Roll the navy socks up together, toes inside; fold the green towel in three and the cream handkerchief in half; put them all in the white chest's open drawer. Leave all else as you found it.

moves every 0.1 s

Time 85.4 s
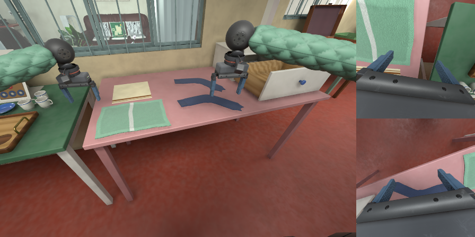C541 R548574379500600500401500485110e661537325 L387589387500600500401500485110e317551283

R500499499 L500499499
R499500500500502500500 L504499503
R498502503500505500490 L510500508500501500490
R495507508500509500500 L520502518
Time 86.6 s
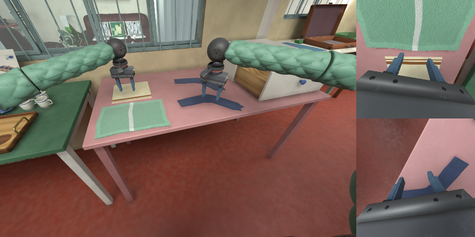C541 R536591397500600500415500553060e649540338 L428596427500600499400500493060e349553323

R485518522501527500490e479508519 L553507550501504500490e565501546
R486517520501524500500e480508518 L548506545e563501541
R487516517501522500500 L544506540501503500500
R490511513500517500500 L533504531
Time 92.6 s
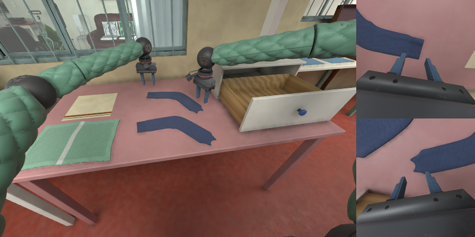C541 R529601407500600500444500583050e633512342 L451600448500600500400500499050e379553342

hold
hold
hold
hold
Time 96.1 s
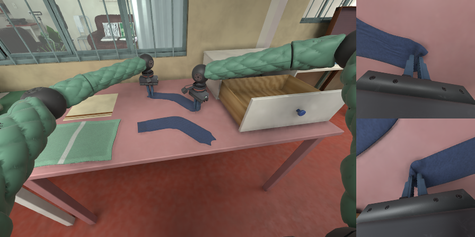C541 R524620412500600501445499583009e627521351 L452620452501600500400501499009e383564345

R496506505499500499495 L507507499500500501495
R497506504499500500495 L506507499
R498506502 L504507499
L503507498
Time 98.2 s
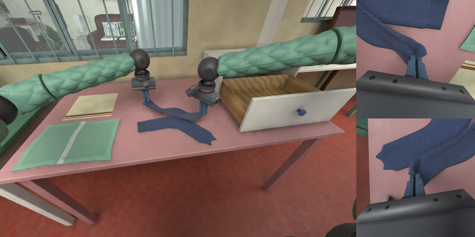C541 R527602376499600500432499573003e641512337 L455602402500600501401500484004e355558328

R504509463500496500500 L499509453499495499500e482508485
R503511468500497499500 L498512460499496500500
R503515473499497499500 L498517465499497500500
R503517477499497500500 L498519471499497500500
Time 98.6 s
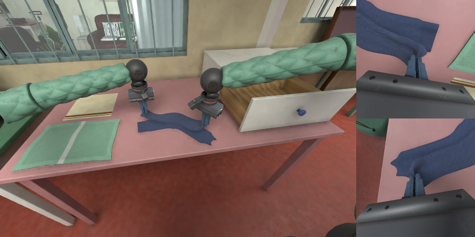C541 R528608364500600500429500570003e645513335 L455608386500600500402500479004e348561322

R503519478 L498519473
R503518478500498500500 L497518474500498500500
R502515481500498500500 L497516477500498500500
R502513483500498500510e499506503 L497513480500498500509
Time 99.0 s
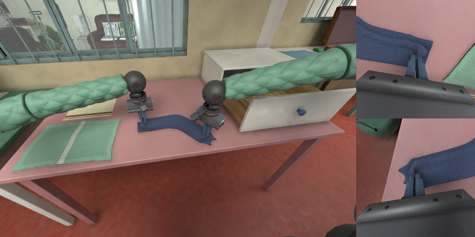C541 R530615356500600500427500568003e647518335 L454615377500600500403500476004e343566318

R503509487 L496509486
R504505490500499500521 L495505490500499500524
R505501492 L493501494
R506499493500500500514 L492498496500500499514
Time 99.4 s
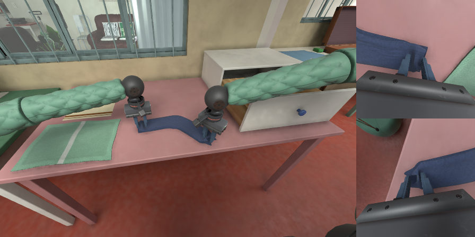C541 R532617352500600500426500567038e648519334 L452617373500600500403500475038e341567315

R506494493 L490494497
R506490492500500499508 L489490496500500500508
R504486495 L490482496e494489496
R501485499500500500500 L490474497500500500522
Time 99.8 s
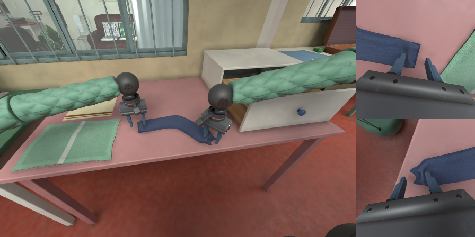C541 R534613350500600500426500567050e651518331 L448612372500600500403500475060e338565312

R492487509 L491466498
R483490517e480491517 L493461498500500500529
R477495523e472491524 L496459499
R475498524e470494525 L498461499
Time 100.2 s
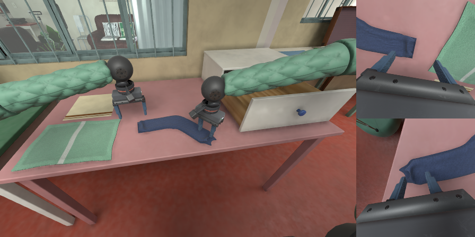C541 R527611358500600500426500567050e646515335 L446597372500600500403500475100e336558311

R480501519 L500470499
R486499513 L500479498
R493499506 L500488498
hold
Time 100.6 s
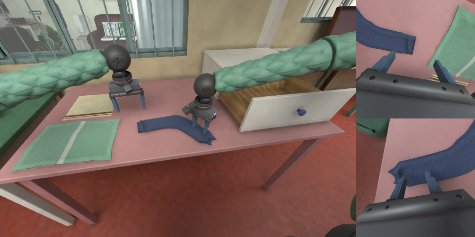C541 R522611363500600500426500567050e639514340 L446590372500600500403500475100e336553311

R500499499
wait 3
L500499499
R501499499
hold
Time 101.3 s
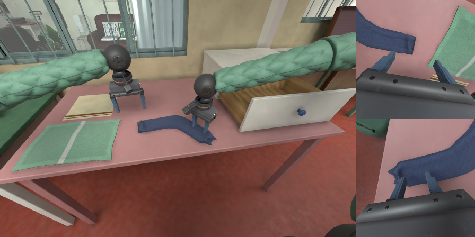C541 R523611363500600500426500567050e639514340 L446590372500600500403500475100e337553311

hold
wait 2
L502499499500499499500
L507499499500498496500e502502502
L512498499500496493500e501499501
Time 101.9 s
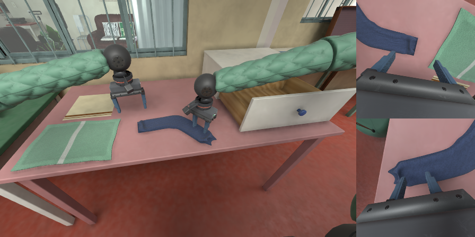C541 R523611363500600500426500567050e640514340 L448590372504600500404504473100e337553312

L516497499500494491500e501499501
L520496498499493488500e500499500
L525496498498491485500e500500500
L528493499498489482500e500499499
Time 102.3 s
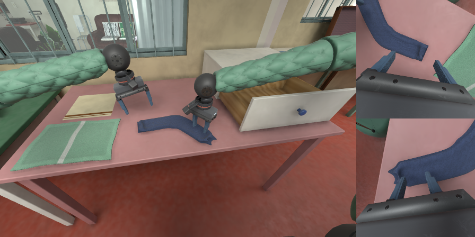C541 R523610363500600500426500567050e640514340 L457588372521598500410520462100e336551311

L532489499497487480500e498499498
L534485499496485478500e497498497
L535483500494484477500e497500498
L534477502492483476500e497499498
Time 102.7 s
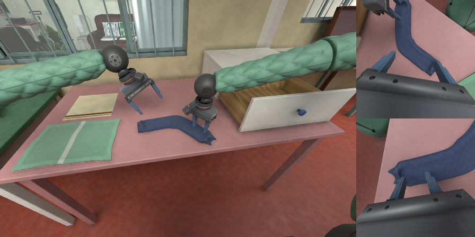C541 R523611363500600500426500567050e640514340 L471583372550587501429541442100e335550309

Re497501503 L534472504491481474500e497498497
L532468506490481473500e497497496
L529465508488480472500e497498496
L525462511487480472500e498498497
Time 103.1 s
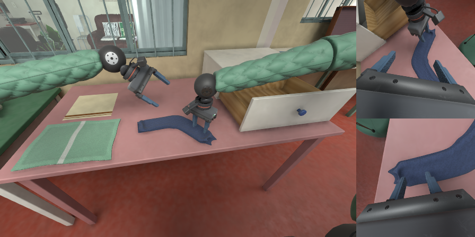C541 R523611363500600500426500567050e640513340 L483570375577564507466550420100e333546308

L520461514486480473500e497501497
L515460516486481473500e499500498
L510461517486482474500e497501497
L505463518486483475500e497503497
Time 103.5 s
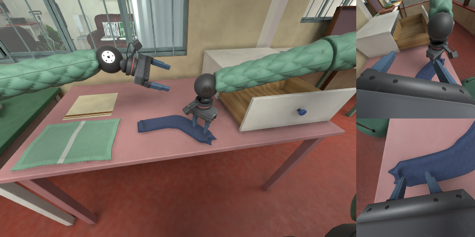C541 R523611363500600500426500567050e640514340 L489555382592534520506537407100e332545305

L501463518486484476500e497501497
L498470517487486479500e499503499
L496472517489487481500e501504501
L494475515491489483500e501504501
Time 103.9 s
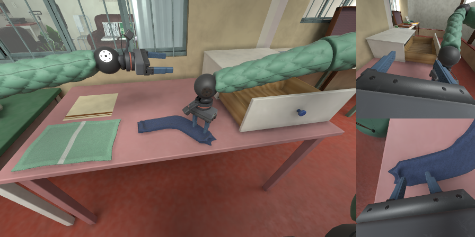C541 R523611363500600500426500567050e639514340 L488543390593512534532515407100e330543304

L493481512492491486500e501506501
L493485510494493489500
L495488507496494491500
L497492504497496494500
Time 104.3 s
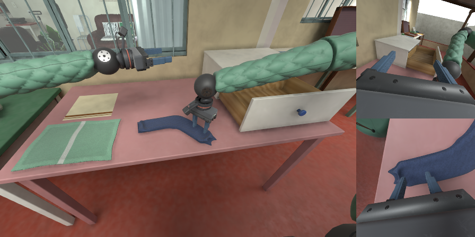C541 R523611363500600500426500567050e640514340 L485538394590501543543501410100e330542303

L499495501
hold
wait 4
L501498498
hold
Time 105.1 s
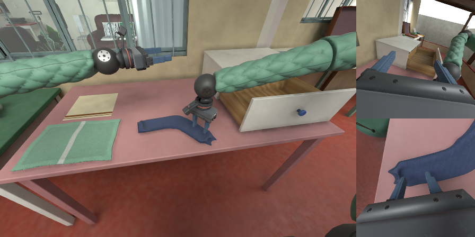C541 R523611363500600500426500567050e640514340 L485537395590500543543500410100e330541303

hold
R500499499
R499503499
R499507498
R499513498
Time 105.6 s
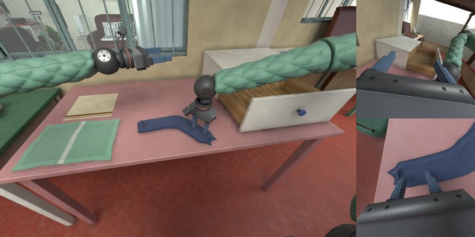C541 R522612363500600500426500567050e639515341 L485537395590500543543500410100e330541303

R499517498
R499516498
R499510498
R500504498
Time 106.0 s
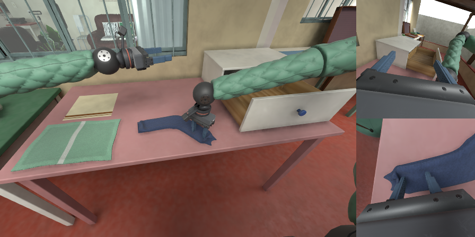C541 R522619362500600500426500567050e638518343 L485537395590500543543500410100e330541303

hold
R500501498500500500490
R500501499500500500490
R500501499500500500490
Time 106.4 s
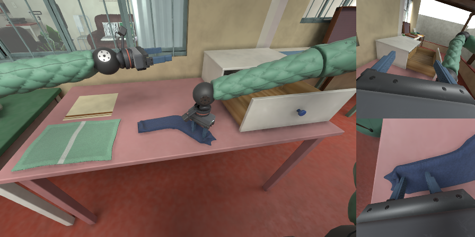C541 R522619362500600500426500567040e638518343 L485537395590500543543500410100e330541303

R500501499500500500490
R500501499500500500490
R500501499500501500490
R500501499500501500490
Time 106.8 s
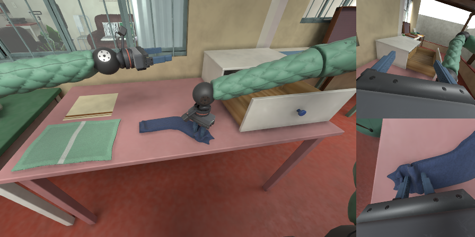C541 R522619362500600500426500567030e638518343 L485537395590500543543500410100e330541303

R500501499500500500490
R500501499500500500490
R500501499500500500490
R501501499500500500494
